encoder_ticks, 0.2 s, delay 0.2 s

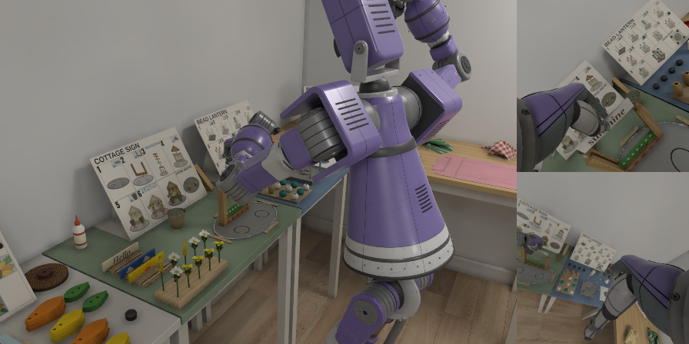R joints 136 82 -63 109 -82 113 -152, 301 -383 588, 0 0 -100, 100 0 0, 96, tips 15 -12 123, 21 106 124, 4 106 125, -13 107 122. L joints 62 9 -56 90 6 -87 55, 561 -11 208, 16 6 -99, -99 -4 -16, 2, tips 15 -41 124, 21 -60 127, 3 -56 126, -10 -40 66. Torso joints 521. Base. Camera -567 930 799, 67 -63 -39, -68 -73 0
3599,2985,1326,3291,1115,3330,323,96,15,-12,123,21,106,124,4,106,125,-13,107,122,2748,2153,1413,3068,2114,1056,2673,2,15,-41,124,21,-60,127,3,-56,126,-10,-40,66,521,0,0,2048

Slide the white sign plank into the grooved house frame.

3598,2986,1326,3291,1115,3330,322,96,15,-12,123,21,106,124,4,106,125,-13,107,122,2746,2147,1400,3052,2102,1059,2668,0,15,-49,122,21,-58,126,4,-51,124,-10,-40,66,521,0,0,2048
